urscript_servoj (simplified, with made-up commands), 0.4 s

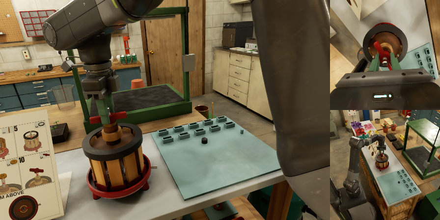R joints -40 34 70 0 76 -26, 513 298 241, 0 0 -100, 91 -40 0, 29. Torso joints 514. Base. Camera -14 273 471, 88 -24 -41, -29 -96 -7
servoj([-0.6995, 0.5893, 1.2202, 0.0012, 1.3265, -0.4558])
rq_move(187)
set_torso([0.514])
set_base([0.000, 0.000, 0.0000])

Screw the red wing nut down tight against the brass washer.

servoj([-0.6978, 0.5881, 1.2222, 0.0004, 1.3271, -0.2715])
rq_move(254)
set_base([0.000, 0.000, -0.0003])
